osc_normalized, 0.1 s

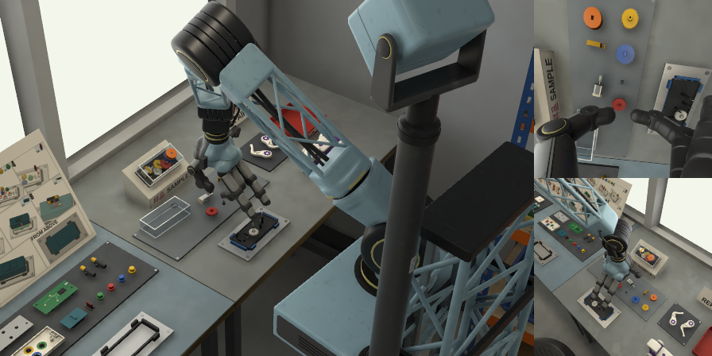R 643 -73 870, 1 1 -100, -98 -19 -2, 22, tips 0 -24 157, 30 125 157, 0 22 160, -30 125 157. Camera -541 1043 2237, 52 -57 -63, -73 -68 1

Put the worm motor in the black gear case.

[0.086, -0.007, -0.030, -0.007, 0.012, -0.078, 0.71, 0.000, 0.000, 0.000, 0.000, 0.000, 0.000, 0.000, 0.000, 0.000, 0.000, 0.000, 0.000]
